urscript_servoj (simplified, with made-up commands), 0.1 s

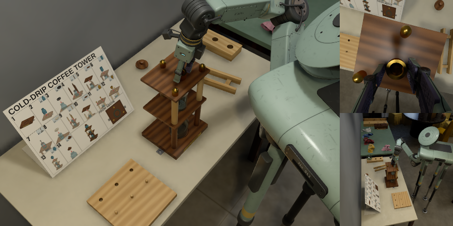R joints 38 117 -52 120 -55 99 57, 503 200 346, 14 10 -99, 62 -78 0, 47. Torso joints 613. Base. Camera -215 581 1156, 56 -27 -78, -43 -91 0
servoj([0.6589, 2.0458, -0.9071, 2.0915, -0.9590, 1.7340, 0.9989])
rq_move(155)
set_torso([0.613])
set_base([0.000, 0.000, 0.0000])

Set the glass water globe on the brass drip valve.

rq_move(146)
set_base([0.000, 0.000, -0.0001])
